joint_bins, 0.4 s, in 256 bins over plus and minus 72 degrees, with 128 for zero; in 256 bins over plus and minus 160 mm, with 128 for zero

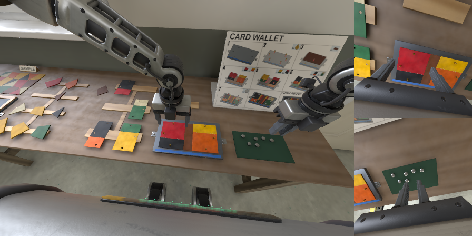R joints 72 78 -75 126 -95 90 -131, 338 -308 92, 0 0 -100, -2 -100 0, 21. L joints 117 13 -129 113 -74 52 84, 359 46 65, 0 0 -100, -2 -100 0, 91. Torso joints 330. Base. Head 5 54. Camera 113 7 433, 59 6 -81, 10 -100 0

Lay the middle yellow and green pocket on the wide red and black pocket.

128 128 128 128 128 128 128 49 121 168 132 145 107 144 119 211 128 128 128 128 128 128
